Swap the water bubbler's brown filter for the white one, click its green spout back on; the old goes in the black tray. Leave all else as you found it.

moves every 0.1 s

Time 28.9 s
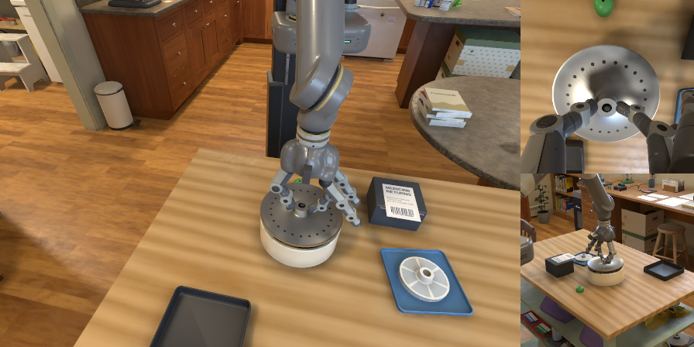C541 R523616359500600500597500478026t500473675i530615665m500523677r470614665e522471421

R499463501i500492506r500492506
R496458505500499500500t500520493i500492505r500492505
R491459511i500492505m500469487r500495503
R484472521501499500500
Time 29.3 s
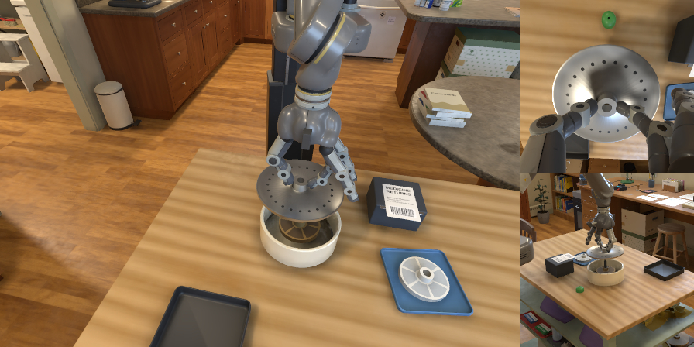C541 R521600361500600499598500479026t500473675i530606671m500523678r470606671e521460431

R477488529501498500500t500519493i500494503r500496502
R472504534
R470514536500499500500i500495502m500470487r500495503
R470519537500498500500i500495502r500495502
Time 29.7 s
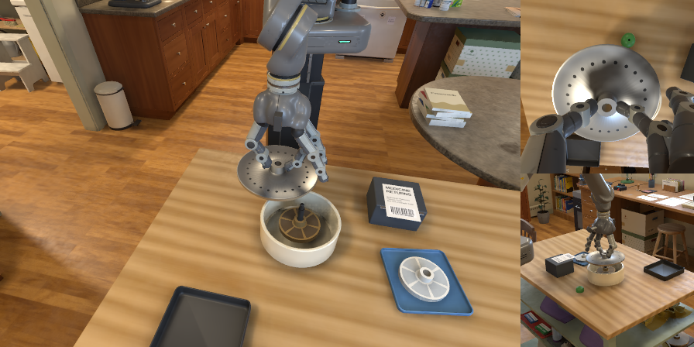C541 R508601378500600499598500481026t500473675i530599674m500523678r470602674e516454439

R471520538
R471521537501499500500i500496502
R471522536501498500500r500496502
R473526533500498500500
